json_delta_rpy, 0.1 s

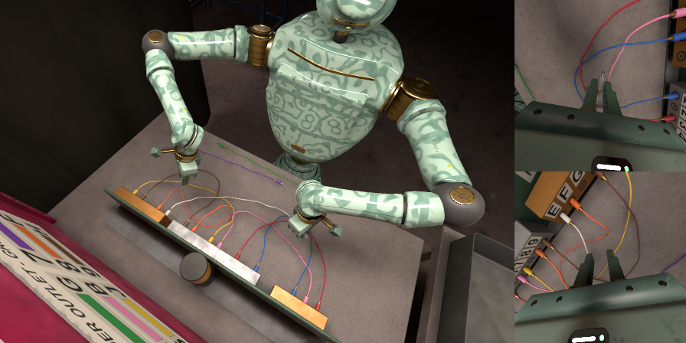R 479 -287 128, 24 -15 -96, -58 -82 -1, 24. L 429 157 105, 6 15 -99, 91 -41 0, 12. Base. Camera 712 115 842, -47 -24 -85, -50 86 4

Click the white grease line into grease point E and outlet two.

{"left": {"grip": 0.00}, "base": {"forward": 7.2, "left": -0.1, "turn_left": 0.0}}
